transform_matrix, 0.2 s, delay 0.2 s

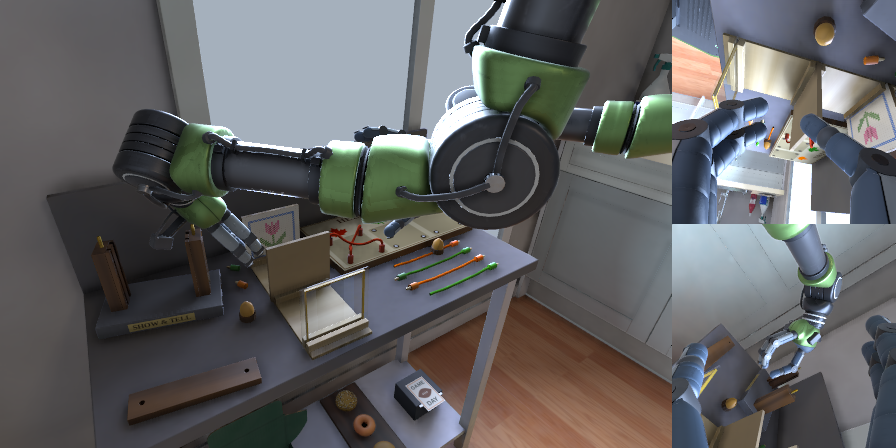R 311 290 298, -34 94 -1, 44 17 88, 126, tips 0 -75 146, 12 74 147, -12 74 147. L 359 499 181, 16 -48 -86, 89 44 -8, 27, tips 0 22 146, 12 -21 146, -12 -21 146. Base. Camera -189 486 518, 85 -22 -48, -24 -97 1
right matrix: -0.832 0.440 -0.337 0.311 -0.292 0.169 0.941 0.290 0.471 0.882 -0.012 0.298; gripper: 0.126; thumb: 0.000 -0.075 0.146; index: 0.012 0.074 0.147; middle: -0.012 0.074 0.147
left matrix: -0.417 0.894 0.164 0.359 0.756 0.442 -0.484 0.499 -0.505 -0.078 -0.860 0.181; gripper: 0.027; thumb: 0.000 0.022 0.146; index: 0.012 -0.021 0.146; middle: -0.012 -0.021 0.146
base: 0.000 0.000 0.000

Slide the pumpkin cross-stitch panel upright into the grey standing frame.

right matrix: -0.833 0.439 -0.337 0.311 -0.291 0.170 0.942 0.291 0.471 0.882 -0.014 0.298
left matrix: -0.418 0.894 0.164 0.358 0.756 0.442 -0.483 0.500 -0.505 -0.078 -0.860 0.181; thumb: 0.000 0.023 0.145; index: 0.012 -0.021 0.147; middle: -0.012 -0.021 0.147
base: -0.010 -0.010 -0.186
